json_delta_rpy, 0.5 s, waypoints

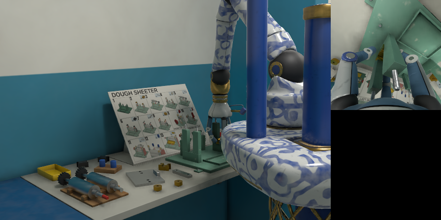R 410 95 65, 1 0 -100, -52 85 0, 32, tips 0 -34 148, 15 12 149, -15 12 149. Base. Camera -976 555 407, 97 -17 -15, -18 -98 -3

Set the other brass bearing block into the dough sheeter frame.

{"arm": {"position": {"x": 0.1, "y": -0.1, "z": 0.3}, "grip": 0.30, "thumb": {"thumb_x": 0.0, "thumb_y": 1.6, "thumb_z": 0.1}, "index": {"index_x": 7.9, "index_y": 3.2, "index_z": -0.4}, "middle": {"middle_x": -7.8, "middle_y": 2.5, "middle_z": -0.1}}}
